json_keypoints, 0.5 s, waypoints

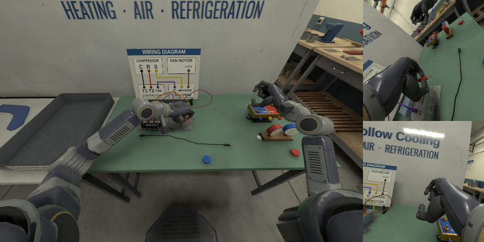R 557 -335 237, 65 47 -60, 75 -25 62, 17, tips 17 25 106, 17 70 108, 6 43 74, -10 40 66, -22 39 59. L 515 -38 128, 25 -30 -92, -37 85 -37, 1, tips 18 -34 106, 19 -56 108, 6 -45 63, -10 -43 56, -22 -42 51. Base. Camera 112 -3 570, 67 -2 -74, -2 -100 0
{"right": {"points": [479.6, -390.7, 309.0, 543.7, -330.2, 225.6, 571.2, -339.3, 248.2], "thumb": [17.0, 24.8, 106.2], "index": [17.3, 69.6, 107.7], "middle": [5.9, 43.3, 74.0], "ring": [-9.6, 40.1, 65.9], "little": [-21.5, 39.1, 59.3]}, "left": {"points": [485.7, -2.8, 239.3, 511.2, -29.3, 124.6, 519.0, -47.1, 132.3], "thumb": [17.5, -34.4, 106.1], "index": [18.6, -55.7, 108.0], "middle": [6.5, -44.9, 62.6], "ring": [-10.2, -43.3, 55.9], "little": [-21.8, -41.7, 51.2]}, "base": [0.0, 0.0, 0.000]}

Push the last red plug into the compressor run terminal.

{"right": {"points": [479.6, -390.4, 308.8, 543.8, -329.9, 225.4, 571.2, -339.0, 248.0], "thumb": [16.9, 24.9, 106.5], "index": [17.3, 69.3, 107.1], "middle": [5.8, 43.4, 73.6], "ring": [-9.6, 40.5, 65.6], "little": [-21.4, 39.1, 59.3]}, "left": {"points": [482.5, 103.1, 251.2, 549.7, 81.8, 153.5, 550.7, 62.6, 160.5], "thumb": [17.4, -37.4, 105.1], "index": [19.6, -51.7, 105.9], "middle": [6.5, -44.9, 63.4], "ring": [-10.3, -43.6, 55.7], "little": [-21.4, -41.7, 51.3]}, "base": [0.0, -0.1, 0.000]}
